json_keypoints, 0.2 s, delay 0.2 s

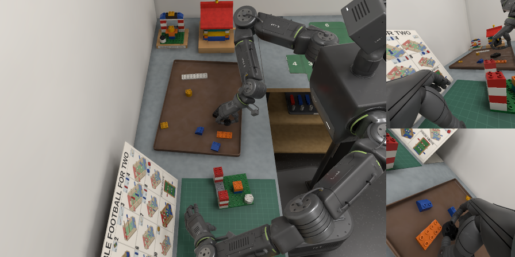R 420 -148 73, 0 0 -100, 100 -6 0, 17, tips 13 18 91, 15 57 92, 5 38 53, -8 36 47, -19 35 42. L 577 228 66, -28 -51 -81, -56 78 -30, 81, tips 13 10 103, 18 -89 104, 3 -90 105, -11 -90 102, -24 -88 86. Base. Camera 626 634 1093, -5 -61 -79, -99 14 -5
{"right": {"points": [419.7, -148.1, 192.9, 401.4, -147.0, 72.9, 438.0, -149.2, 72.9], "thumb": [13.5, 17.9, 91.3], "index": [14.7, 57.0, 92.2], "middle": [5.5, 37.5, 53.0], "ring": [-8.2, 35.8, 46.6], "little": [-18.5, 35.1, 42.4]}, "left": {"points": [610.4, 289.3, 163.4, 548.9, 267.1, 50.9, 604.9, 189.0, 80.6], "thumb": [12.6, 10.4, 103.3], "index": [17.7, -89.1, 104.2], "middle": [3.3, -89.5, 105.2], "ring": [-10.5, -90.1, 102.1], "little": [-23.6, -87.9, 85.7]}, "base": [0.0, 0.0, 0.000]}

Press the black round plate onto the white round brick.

{"right": {"points": [414.1, -38.6, 197.7, 403.4, -39.5, 77.7, 425.1, -38.4, 77.7], "thumb": [13.7, 22.2, 89.2], "index": [15.8, 47.1, 88.5], "middle": [5.5, 37.1, 53.7], "ring": [-8.3, 36.0, 46.4], "little": [-18.1, 34.6, 42.8]}, "left": {"points": [610.3, 290.2, 163.2, 548.7, 267.9, 50.8, 604.8, 189.8, 80.6], "thumb": [12.7, 10.4, 103.3], "index": [17.7, -89.0, 104.3]}, "base": [0.1, 0.0, 0.000]}
